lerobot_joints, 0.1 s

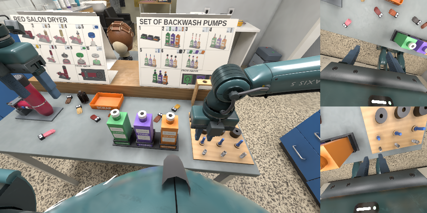R joints 110 37 -109 129 -81 75 -93, 327 -115 112, 0 -1 -100, 1 -100 1, 28. L joints 123 79 -95 120 -70 110 -133, 331 351 257, 1 0 -100, 6 -100 0, 76. Torso joints 345. Base. Head 5 46. Camera 109 7 466, 69 6 -72, 9 -100 0
{"right_j1.pos": 110.2, "right_j2.pos": 37.5, "right_j3.pos": -109.2, "right_j4.pos": 128.7, "right_j5.pos": -81.3, "right_j6.pos": 75.5, "right_j7.pos": -93.4, "right_grip.pos": 25, "left_j1.pos": 122.8, "left_j2.pos": 79.4, "left_j3.pos": -94.6, "left_j4.pos": 119.5, "left_j5.pos": -70.4, "left_j6.pos": 110.4, "left_j7.pos": -133.0, "left_grip.pos": 70, "t1.pos": 344.8, "forward.pos": 0.0, "left.pos": 0.0, "turn_left.pos": 0.0, "pan.pos": 5.1, "tilt.pos": 46.0}

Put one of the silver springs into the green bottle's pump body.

{"right_j1.pos": 106.8, "right_j2.pos": 40.4, "right_j3.pos": -113.9, "right_j4.pos": 131.2, "right_j5.pos": -88.5, "right_j6.pos": 72.6, "right_j7.pos": -92.8, "right_grip.pos": 25, "left_j1.pos": 122.9, "left_j2.pos": 79.3, "left_j3.pos": -94.6, "left_j4.pos": 119.5, "left_j5.pos": -70.4, "left_j6.pos": 110.5, "left_j7.pos": -133.0, "left_grip.pos": 70, "t1.pos": 344.4, "forward.pos": -0.2, "left.pos": -0.2, "turn_left.pos": 0.0, "pan.pos": 5.1, "tilt.pos": 46.0}
